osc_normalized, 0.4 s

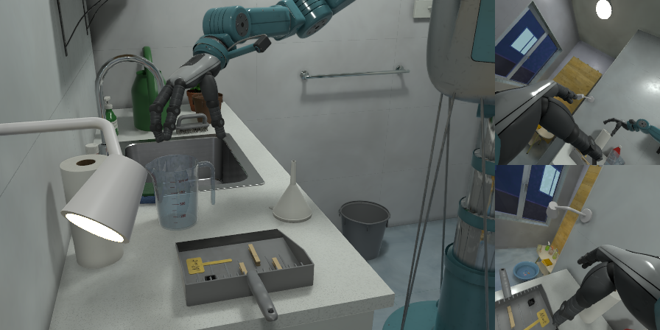R 609 -477 245, 27 20 -94, 93 -30 21, 96, tips 15 -12 123, 21 106 124, 4 106 125. L 394 55 289, 8 -100 0, -96 -8 -25, 96, tips 15 12 123, 21 -106 124, 4 -106 125. Camera 1185 -70 460, -82 -44 -36, -47 88 -1

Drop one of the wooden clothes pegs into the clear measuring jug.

[0.001, -0.001, -0.219, 0.000, 0.000, 0.000, -1.00, 0.000, 0.000, 0.000, 0.000, 0.000, 0.000, 0.000, 0.000, 0.000, -0.001, -0.002, -0.223, 0.000, 0.000, 0.000, -1.00, 0.000, 0.000, 0.000, 0.000, 0.000, 0.000, 0.000, 0.000, 0.000]
